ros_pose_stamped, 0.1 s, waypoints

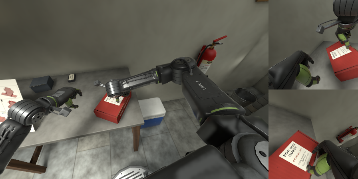R 525 -105 112, 8 9 -99, 75 -67 0, 27, tips 15 17 124, 16 75 125, 6 44 73, -10 41 64, -21 39 58. L 519 117 198, 30 -18 -94, -81 47 -35, 30, tips 15 -16 125, 15 -78 126, 6 -43 75, -10 -40 67, -21 -39 59. Base. Camera 98 -30 624, 64 -26 -72, -38 -93 0
right_pose: {position: {x: 0.5251, y: -0.1051, z: 0.1117}, orientation: {x: -0.911, y: -0.408, z: -0.054, w: 0.027}}
right_gripper: {position: 0.0270}
right_thumb: {thumb_x: 0.0153, thumb_y: 0.0174, thumb_z: 0.1244}
right_index: {index_x: 0.0157, index_y: 0.0751, index_z: 0.1255}
right_middle: {middle_x: 0.0061, middle_y: 0.0436, middle_z: 0.0728}
right_ring: {ring_x: -0.0096, ring_y: 0.0406, ring_z: 0.0643}
right_little: {little_x: -0.0210, little_y: 0.0395, little_z: 0.0582}
left_pose: {position: {x: 0.5186, y: 0.1174, z: 0.1981}, orientation: {x: -0.491, y: 0.853, z: -0.154, w: 0.088}}
left_gripper: {position: 0.0296}
left_thumb: {thumb_x: 0.0150, thumb_y: -0.0159, thumb_z: 0.1245}
left_index: {index_x: 0.0147, index_y: -0.0777, index_z: 0.1257}
left_middle: {middle_x: 0.0061, middle_y: -0.0433, middle_z: 0.0747}
left_ring: {ring_x: -0.0098, ring_y: -0.0404, ring_z: 0.0665}
left_little: {little_x: -0.0214, little_y: -0.0392, little_z: 0.0592}
base: {forward: 0.0000, left: 0.0000, turn_left: 0.000}

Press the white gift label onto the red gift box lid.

right_pose: {position: {x: 0.5310, y: -0.0990, z: 0.1014}, orientation: {x: -0.912, y: -0.405, z: -0.064, w: 0.029}}
right_gripper: {position: 0.0238}
right_thumb: {thumb_x: 0.0153, thumb_y: 0.0204, thumb_z: 0.1243}
right_index: {index_x: 0.0154, index_y: 0.0726, index_z: 0.1257}
right_middle: {middle_x: 0.0064, middle_y: 0.0437, middle_z: 0.0744}
right_ring: {ring_x: -0.0097, ring_y: 0.0406, ring_z: 0.0666}
right_little: {little_x: -0.0205, little_y: 0.0390, little_z: 0.0592}
left_pose: {position: {x: 0.5187, y: 0.1176, z: 0.1978}, orientation: {x: -0.491, y: 0.853, z: -0.154, w: 0.088}}
left_gripper: {position: 0.0292}
left_thumb: {thumb_x: 0.0150, thumb_y: -0.0162, thumb_z: 0.1239}
left_index: {index_x: 0.0146, index_y: -0.0772, index_z: 0.1256}
left_middle: {middle_x: 0.0061, middle_y: -0.0433, middle_z: 0.0749}
left_ring: {ring_x: -0.0098, ring_y: -0.0404, ring_z: 0.0668}
left_little: {little_x: -0.0208, little_y: -0.0385, little_z: 0.0585}
base: {forward: -0.0001, left: 0.0000, turn_left: 0.000}
